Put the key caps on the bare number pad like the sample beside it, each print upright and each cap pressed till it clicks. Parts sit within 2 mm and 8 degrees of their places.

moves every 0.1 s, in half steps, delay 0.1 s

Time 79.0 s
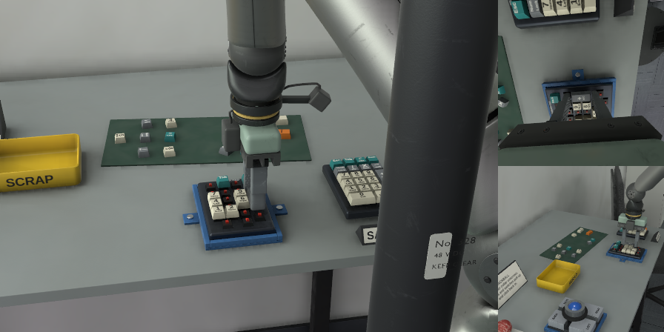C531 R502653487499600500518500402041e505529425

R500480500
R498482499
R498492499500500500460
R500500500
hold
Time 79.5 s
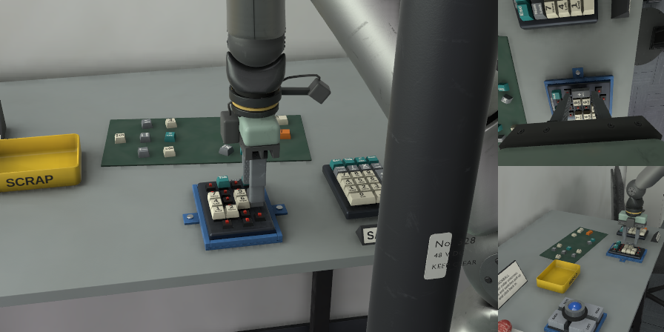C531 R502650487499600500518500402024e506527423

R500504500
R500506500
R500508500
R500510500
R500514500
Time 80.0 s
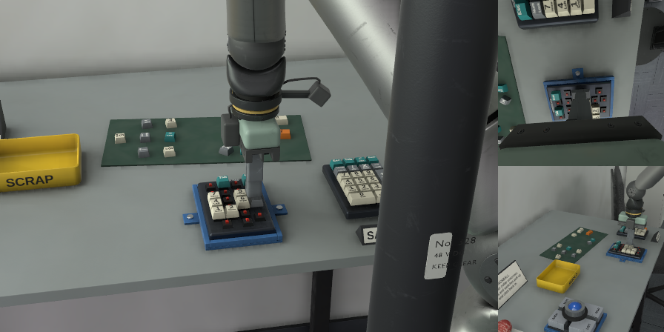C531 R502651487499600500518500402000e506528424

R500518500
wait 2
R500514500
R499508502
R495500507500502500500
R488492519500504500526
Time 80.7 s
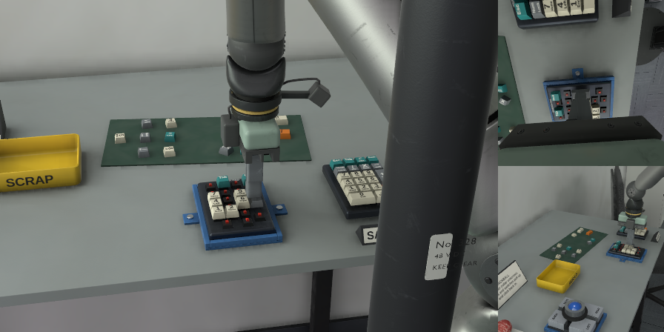C531 R502651487499600500518500402000e506528424

R475484542499506502500
R459482566500508504500
R445488590500510504500
R433492607500510504500
R426498617500510506500
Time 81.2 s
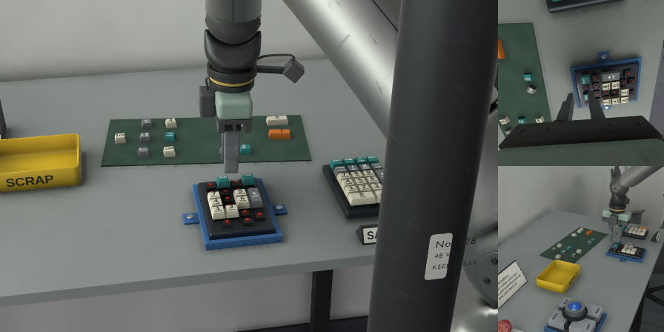C531 R493648501497600500512500401026e503535430

R426500619500510506500
R430500612500510506500
R437502600502510507500
R448512585502508505500
R456526569500506504500
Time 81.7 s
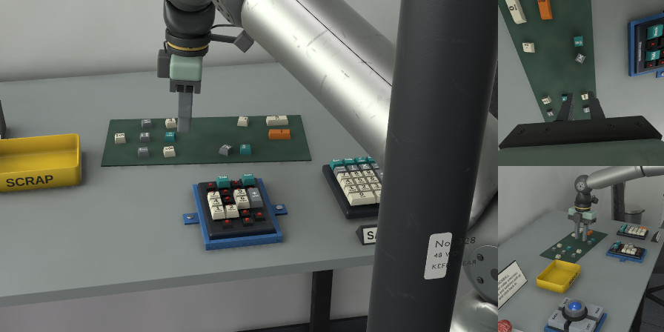C531 R473648534492600500502500400026e502561449

R471532542
R488528519501502503500
R493514506
R499506504
hold
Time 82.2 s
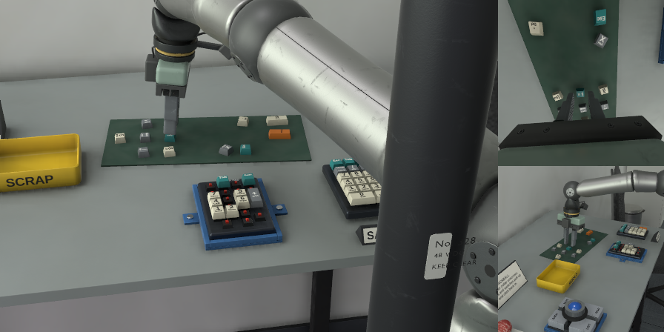C531 R468654542490600500499500400026e507582459

hold
R499514502
R499526502
R502526501
R500514500
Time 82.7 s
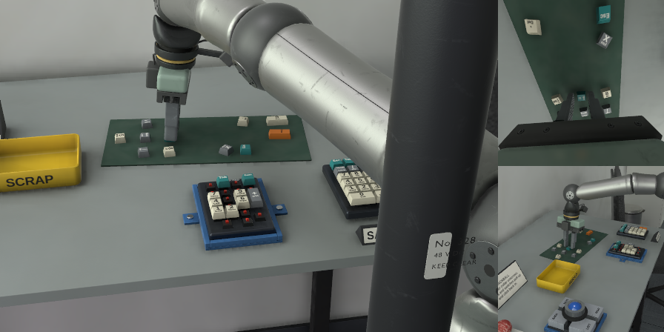C531 R468658543490600500499500400026e508584460

hold
hold
R500500500500500500488
hold
hold
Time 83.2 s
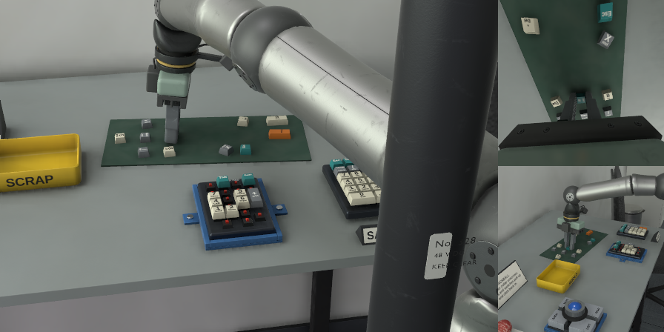C531 R468659543490600500499500400017e508585460

hold
R500500500500500500495
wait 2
R500492500
R501482498
R507468488500498500500
R516460476500494500500
R527460457500492500500e473402453
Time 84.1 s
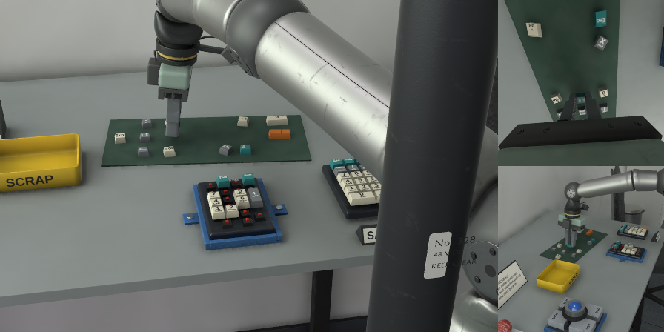C531 R469654541490599500500500400018e506580459

R539468438500492500500
R553478420500490500500
R562490406498488499500
R564498401498490499500
R564502401499490497500
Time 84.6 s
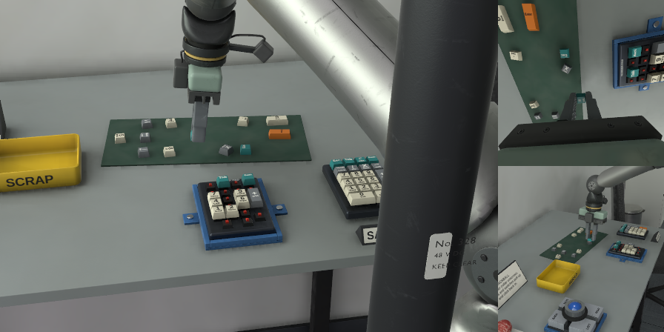C531 R482648521489599500510501401018e502550443

R561504410499490497500
R551504423498492499500
R536506445498494499500
R523508464498496499500
R511512483
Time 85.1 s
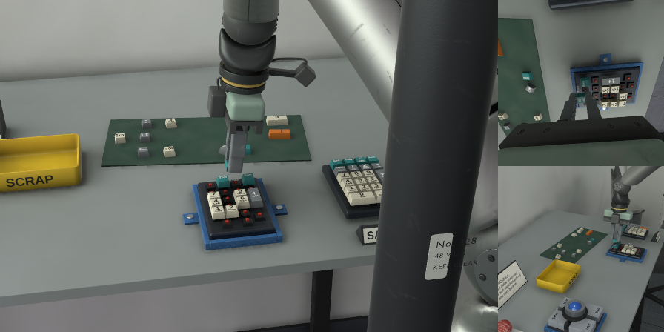C531 R495648501489599499517501401018e508533432

R506514496
R500516500
R500516500
R500512500
R500508500
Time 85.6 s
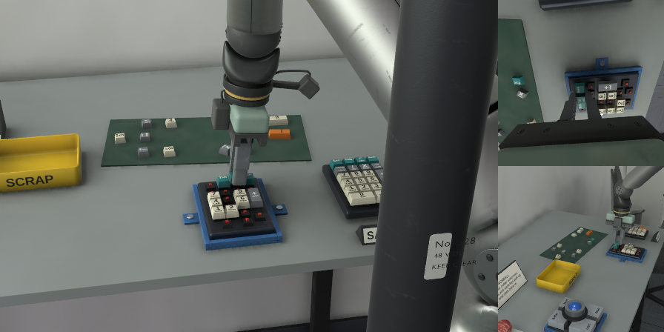C531 R496653499490599498518500402018e508533433

R500504500
hold
R500504500
hold
hold
R500500500
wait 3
R500500500500500500510
R500500500500500500504
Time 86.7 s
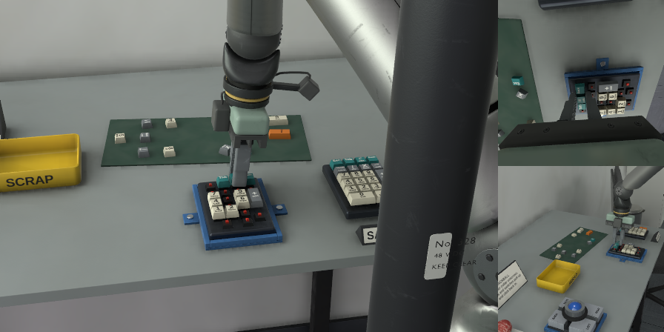C531 R496653499490599498518500402020e508534433

hold
hold
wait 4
R500490500
R498482499
R490484498
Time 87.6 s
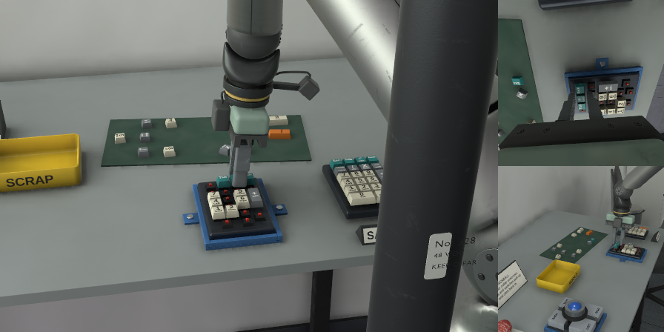C531 R496652499490599498518500402022e508533433

R482492497500500500478
R486500497
hold
R500504500
R500504500
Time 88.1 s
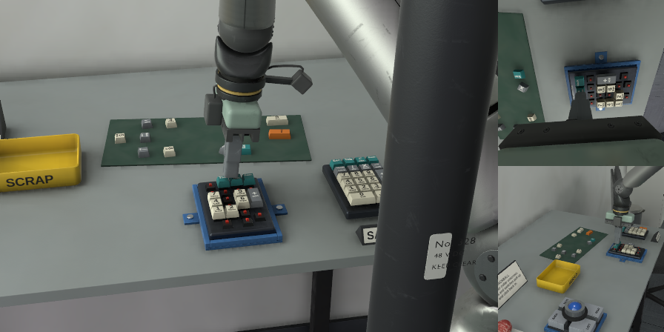C531 R493650498490599498518500402000e507532431

R500508500
R500510500
R500512500
R500518500
hold
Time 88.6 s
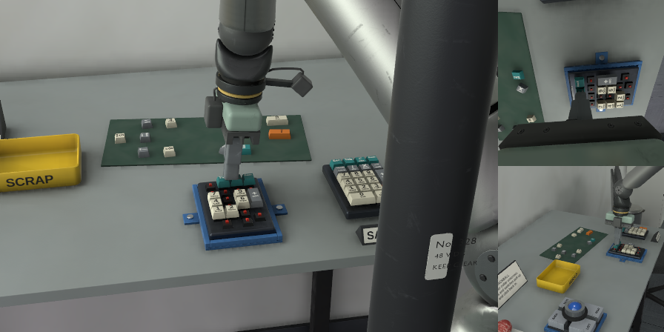C531 R493651498490599498518500402000e507533432

hold
R500514500
R499508502
R502500507500502500500
R507492516500504500526
R517484534499504497500
R523482556500506496500
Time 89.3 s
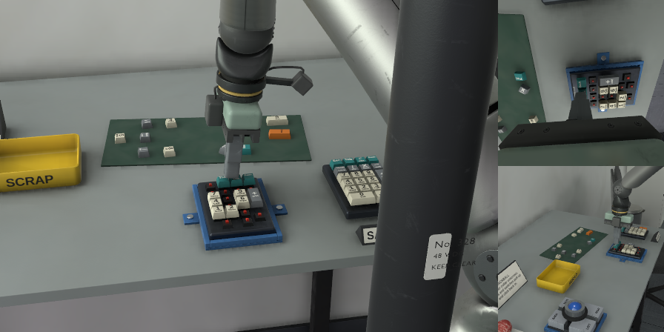C531 R494651500490599498516500401000e507533432

R530488576500508496500
R538492590502510494500
R543498598502510494500
R543500600500510494500
R541502598500508494500
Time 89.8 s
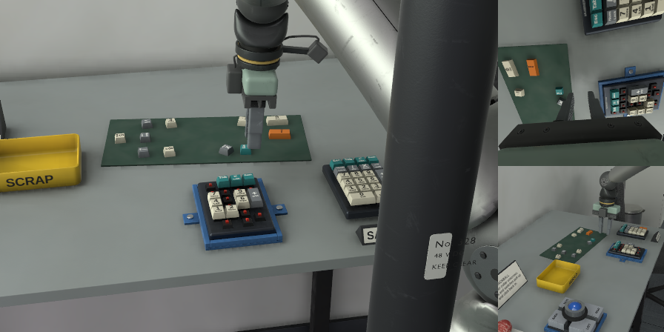C531 R502647518494600499510500400026e509543444

R539504588502508494500
R532516573504508495500
R522528554
R511532532501502498500
R507526516
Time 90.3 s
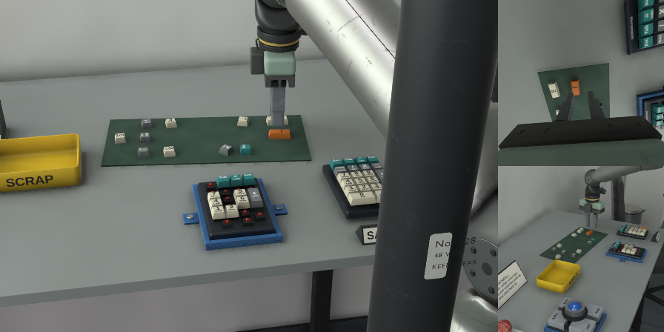C531 R512650542500600500502500400026e516561458

R500514504
R500504500
hold
R500500500
R500502500
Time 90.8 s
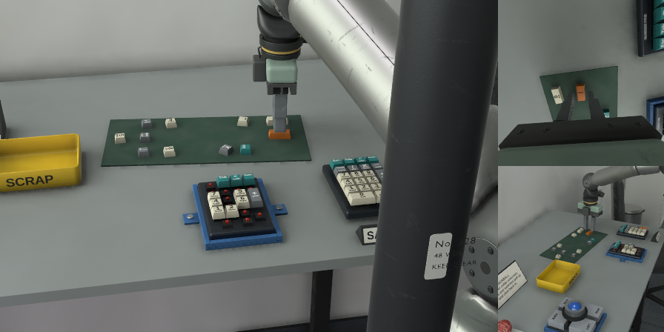C531 R513655545500600500501500400026e517564460

R500512500
R500524500
R502522501
R500514500
R500506500
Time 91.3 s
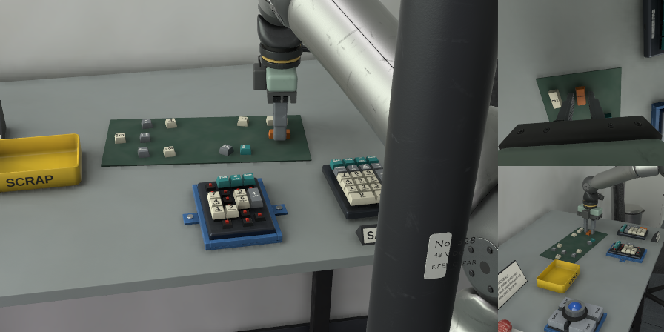C531 R513658545500600500501500400026e517566461

hold
R500500500
R500500500500502500488
hold
hold
hold
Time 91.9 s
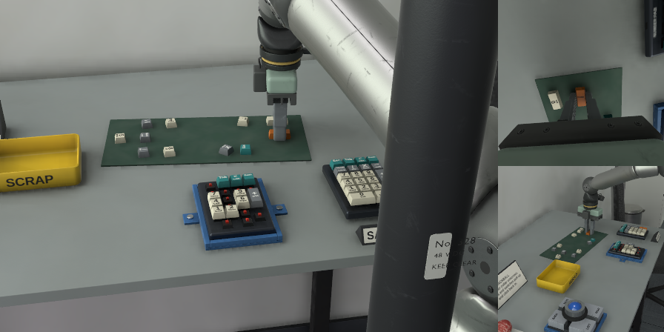C531 R513659545500600500500500400017e517567461

hold
R500500500500498500496
hold
hold
R500492500
R499484497500494500500
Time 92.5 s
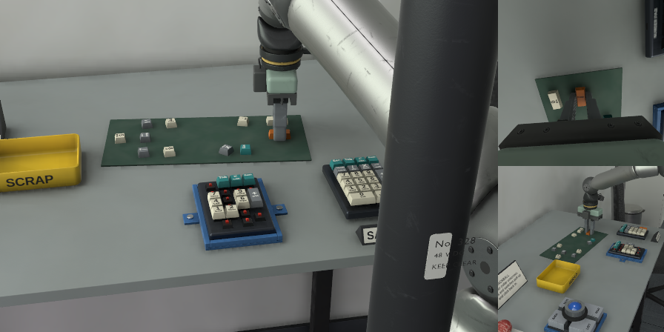C531 R513659545500600500501500400017e517567461

R497474486500480500500
R496466471500466500500
R492462448500450500500e484432459
R489466423500436500500
R487474401498422499500
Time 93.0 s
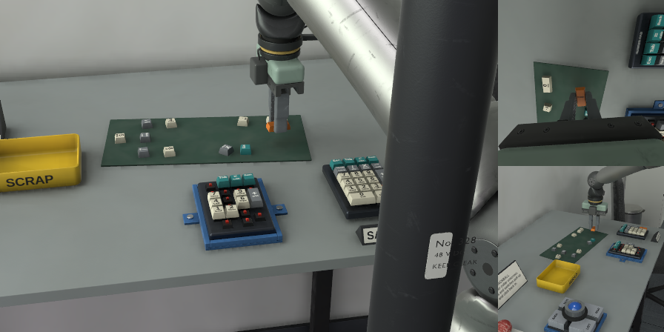C531 R512651536500600501532501405017e515556455

R485484385499414497500
R481494372499408497500
R481498366498406499500
R484500371498412499500
R483500378498418499500
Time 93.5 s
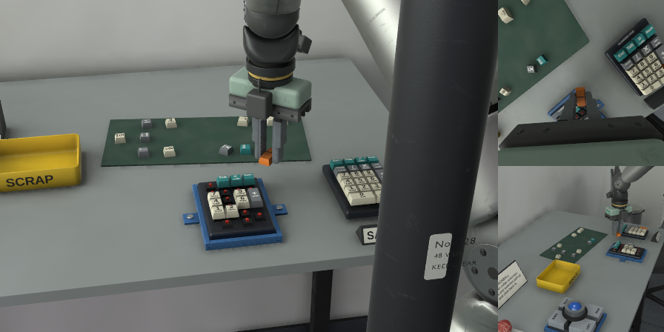C531 R508648503500600501592500461017e516531437

R486502394498430499500
R488504414498442499500
R492506439498460499500
R496506462500476500500
R498510482500488500500
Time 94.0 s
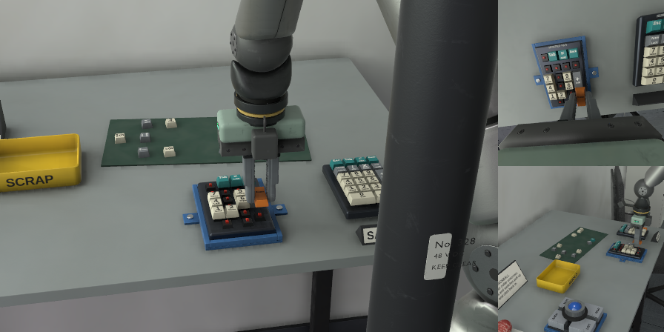C531 R504649479500600500599500515017e521519426

R500512496
R499516502
R499516502
R500512500
R500508500
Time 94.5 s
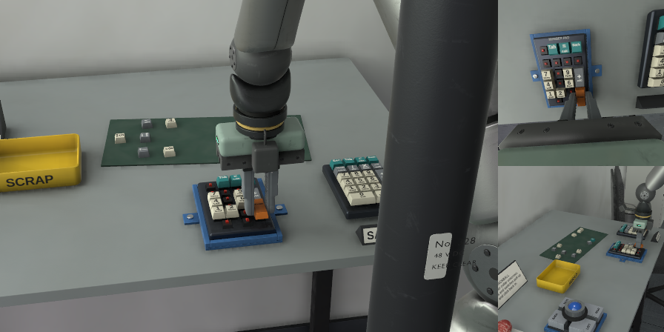C531 R504653478500600500598499518017e521520427

hold
hold
hold
R500500500500500500510
R500500500500500500504
hold
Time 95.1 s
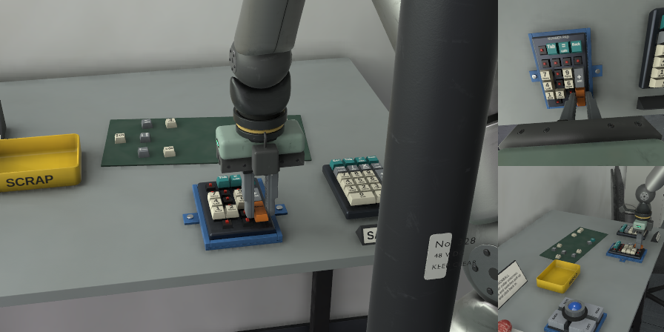C531 R504653478500600500598500518017e520521427

hold
hold
hold
R500490500
R500480500
R500484500
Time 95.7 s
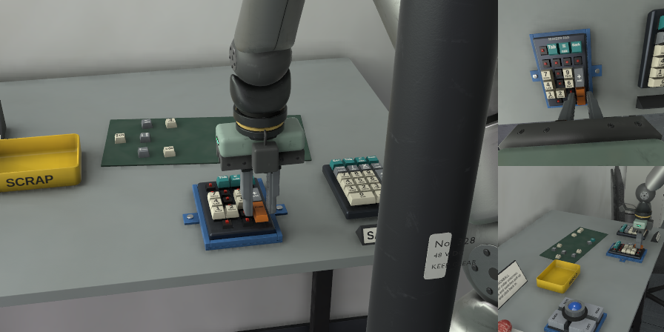C531 R504652478500600500598500518021e521520427

R499494502500500500478
hold
R500502500
R500504500
R500506500
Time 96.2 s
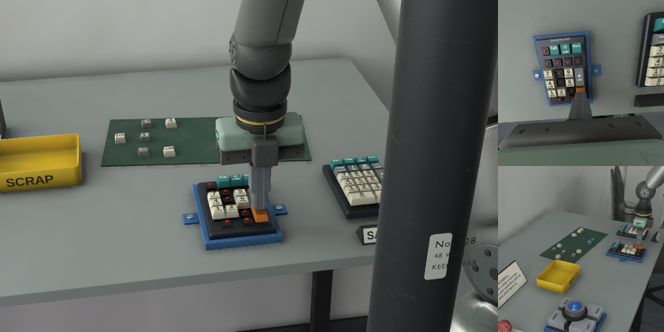C531 R504650478500600501598500518000e521519426

R500508500
R500510500
R500512500
R500518500
hold
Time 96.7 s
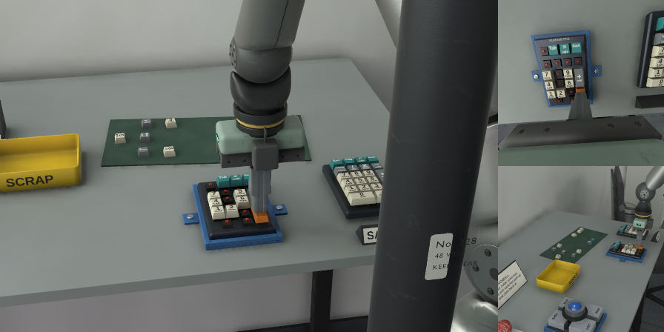C531 R504651478500600501598500518000e521520427

hold
R500514500
R500512500
R502506507
R502498516500500500540
R504490538500502500540
R505484558500502500536
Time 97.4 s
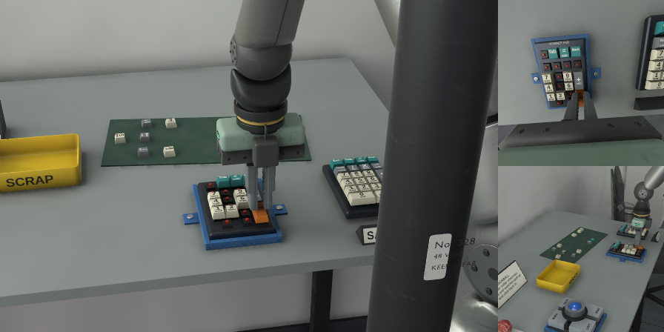C531 R504651480500600500598500518024e521521427

R508484578
R512488597500502500500
R511494614e496544554
R512498625502502501500
R513500632
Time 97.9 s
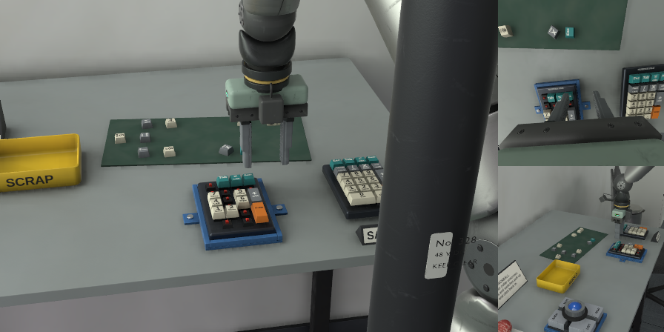C531 R507648506500600500599500516045e522528438

R517500633500502500500
R514500630500504500500
R512502623
R511504609
R509510598502502501500
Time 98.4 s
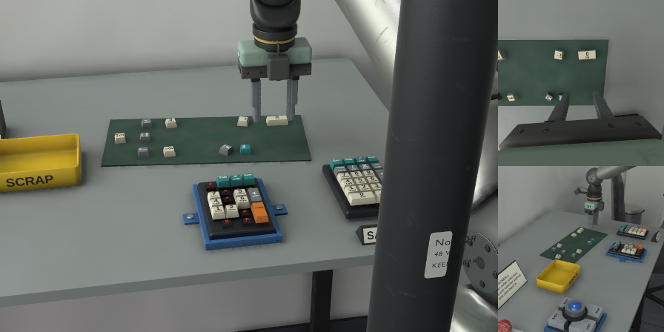C531 R511648538500600499599500514045e525551458

R506520578
R506528556
R502526533
R501520515
R498510506
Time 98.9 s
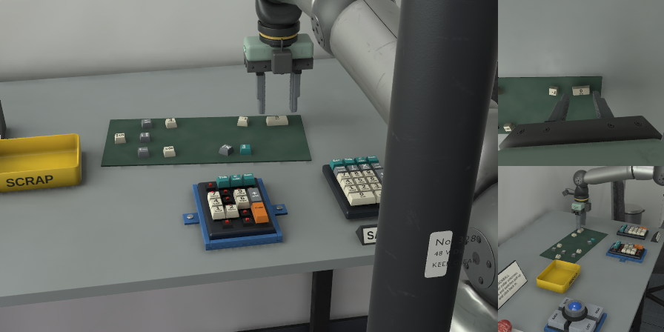C531 R513653557500600499599500513045e531579470

R499502502
hold
hold
R500512500
R500524500
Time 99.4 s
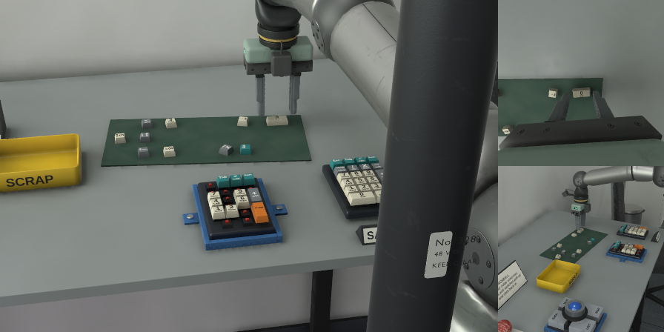C531 R513655557500600500599500513045e531581470

R499524502
R499514502
hold
hold
R500502500500500500488
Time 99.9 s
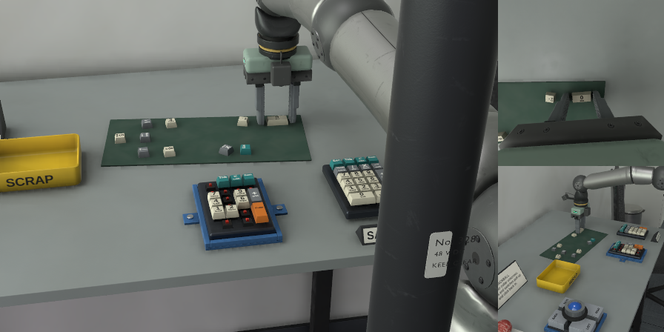C531 R513659557500600500599500513045e531584470

hold
hold
hold
R501500498500500500496
hold
R500500500
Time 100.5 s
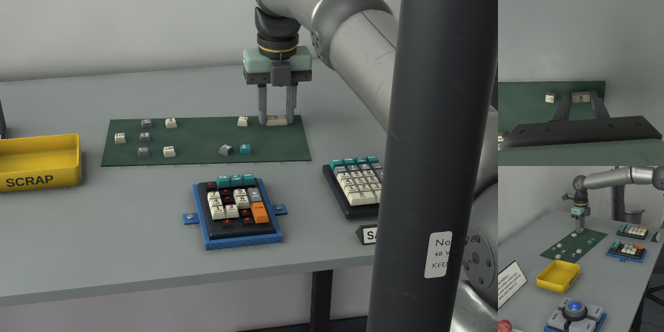C531 R512659557500600500599500513037e531583470

hold
hold
R500496500
R500490500
R497480490
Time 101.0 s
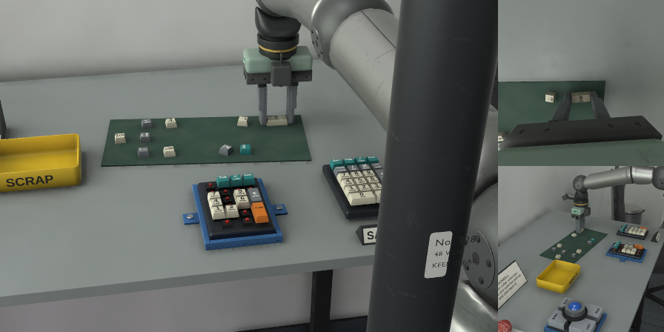C531 R513659557500600500599500513036e531583470

R495472479
R490466460
R485468440
R480470419500498500500
R478476401
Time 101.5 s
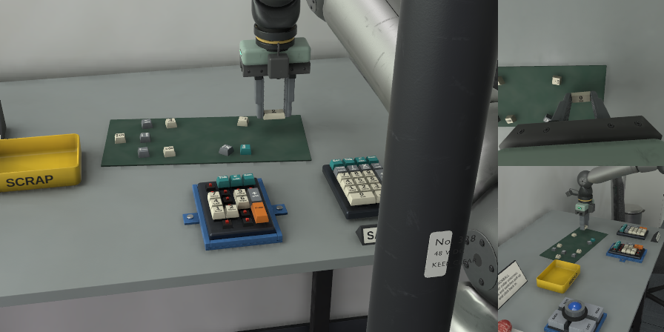C531 R510652549500600500599500513036e527564464

R475484387500498500500e469400430
R473494378
R471498371499498497500
R472500369
R471502371498498499500
